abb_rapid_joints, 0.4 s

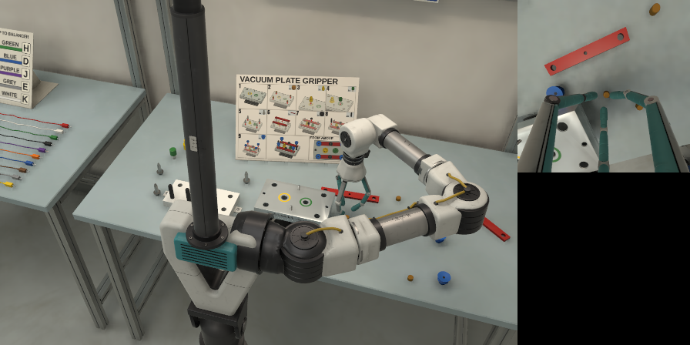R joints 99 62 -98 107 -89 86 7, 480 -258 49, 0 0 -100, -79 -62 0, 28, tips 0 -21 199, 18 10 199, -18 10 200. Torso joints 311. Base. Camera -656 -327 1246, 70 22 -68, 28 -96 -2
MoveAbsJ [99.4,62.0,-97.9,107.0,-88.7,86.3,6.6], vmax, fine, tool0;
g_MoveTo 28.5;
Set_thumb [0.0,-20.9,199.4];
Set_index [17.9,10.0,199.4];
Set_middle [-17.7,10.4,199.6];
Set_torso [310.5];
Set_base [0.0,0.0,0.0];

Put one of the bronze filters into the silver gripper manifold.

MoveAbsJ [99.1,62.2,-98.0,106.9,-89.0,86.0,6.4], vmax, fine, tool0;
g_MoveTo 29.0;
Set_thumb [0.0,-21.1,199.5];
Set_index [18.1,10.2,199.5];
Set_middle [-17.7,10.3,199.5];
